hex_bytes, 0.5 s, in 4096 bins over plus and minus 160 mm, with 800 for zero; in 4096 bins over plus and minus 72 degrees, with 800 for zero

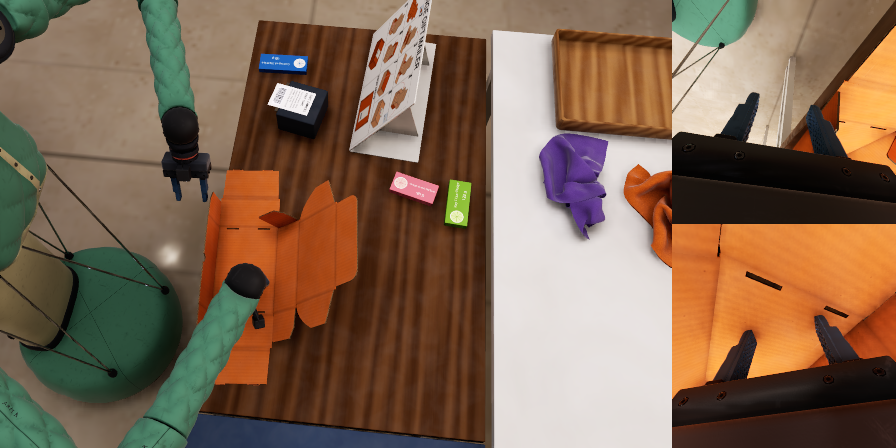R -221 1464 483, -16 97 21, -79 0 -61, 70. L -366 1430 737, -1 90 -43, 100 -1 -5, 57. Base. Camera 1480, 0 91 42, 100 0 0

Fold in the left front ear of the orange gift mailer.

80A7FB80B8008008005D070AA2A8767F18067C871F800800800
